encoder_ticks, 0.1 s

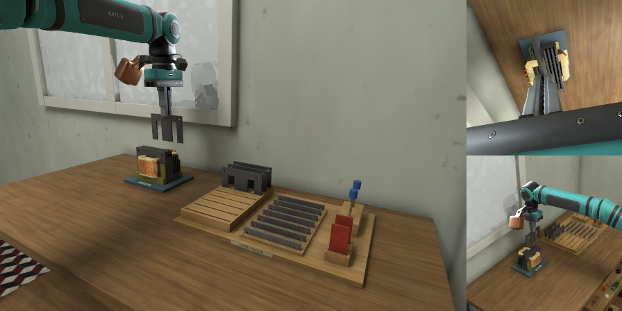R joints 17 15 74 0 90 -84, 781 -222 226, 0 0 -100, -92 40 0, 3. Camera -12 -509 324, 96 10 -27, 11 -99 1
2242,2224,2887,2046,3077,1097,3

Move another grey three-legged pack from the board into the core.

2209,2235,2883,2049,3069,1129,0
